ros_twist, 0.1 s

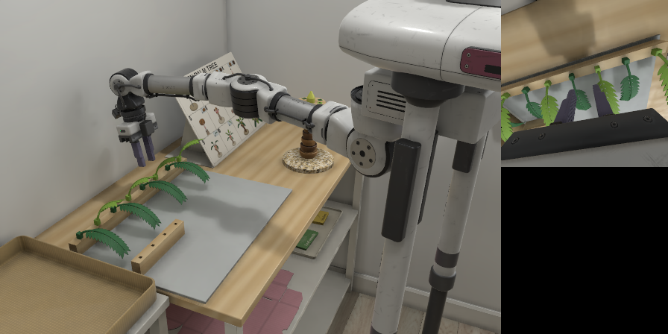R 905 69 126, -18 -4 -98, 20 -98 0, 32. Base. Camera -159 865 774, 57 -68 -46, -76 -64 -1

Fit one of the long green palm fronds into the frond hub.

twist: {linear: {x: 0.006, y: 0.074, z: -0.066}, angular: {x: 0.00, y: 0.08, z: 0.17}}
gripper: {position: 0.032}
cmd_vel: {linear: {x: 0.000, y: 0.000}, angular: {z: 0.00}}
